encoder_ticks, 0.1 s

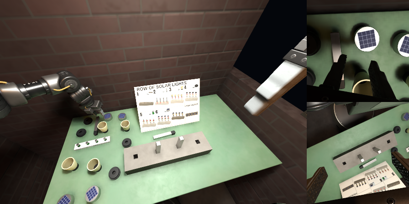R joints 154 47 -82 132 -70 72 -159, 238 -211 532, -8 21 -98, -2 98 21, 110. L joints 88 44 -101 88 -68 -4 129, 588 342 100, 16 -8 -98, -7 -100 6, 39. Torso joints 702. Base. Camera 131 -1 662, 70 -1 -71, -2 -100 0
3798,2580,1113,3554,1249,2871,236,110,3046,2552,901,3049,1276,1998,3518,39,702,0,0,2048

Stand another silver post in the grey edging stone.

3798,2580,1113,3553,1249,2871,235,110,3045,2513,890,2927,1227,2049,3542,39,702,0,0,2048
